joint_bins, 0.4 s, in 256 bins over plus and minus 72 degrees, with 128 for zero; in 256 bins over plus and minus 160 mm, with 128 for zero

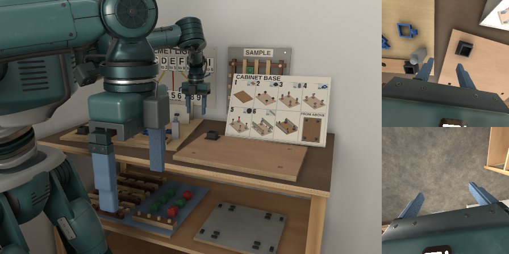R joints 100 48 -90 90 -83 98 -138, 502 -265 273, 0 0 -100, 0 100 0, 110. L joints 102 23 107 91 79 69 -23, 242 639 136, 0 0 -100, 100 -4 0, 56. Torso joints 424. Base. Camera 716 -604 462, -36 89 -29, 93 37 0

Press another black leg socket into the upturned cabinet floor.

128 128 128 128 128 128 128 255 135 137 122 158 134 123 93 130 128 128 128 128
